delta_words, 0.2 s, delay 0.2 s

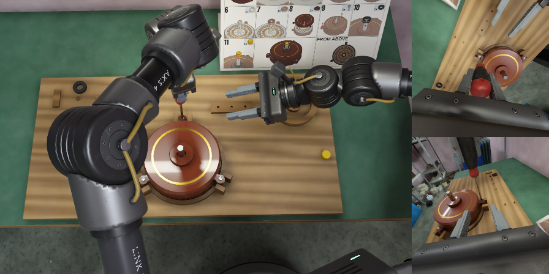R 59 949 455, -92 39 -2, -2 0 100, 46. L -59 866 453, 0 100 0, 32 0 -95, 33. Base. Camera 1088, 0 93 37, 100 0 0

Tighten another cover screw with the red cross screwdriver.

R right 0 tipaway 0 L left 13 up 12 near 1 ccw 17 close 33 B500500500
